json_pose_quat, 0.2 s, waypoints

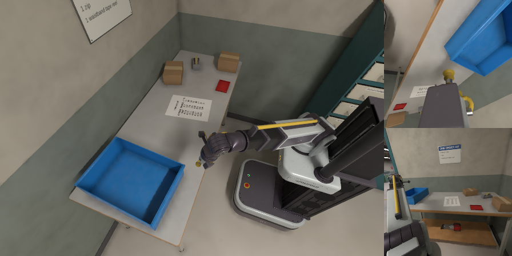R 547 406 218, 35 5 -94, 59 76 26, 40. Camera 446 760 943, 21 -58 -79, -94 -34 0
{"arm": {"position": [0.547, 0.406, 0.218], "rotation": [0.158, 0.334, 0.925, 0.083], "gripper": 0.040}}

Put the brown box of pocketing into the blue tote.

{"arm": {"position": [0.574, 0.360, 0.216], "rotation": [0.151, 0.374, 0.910, 0.096]}}
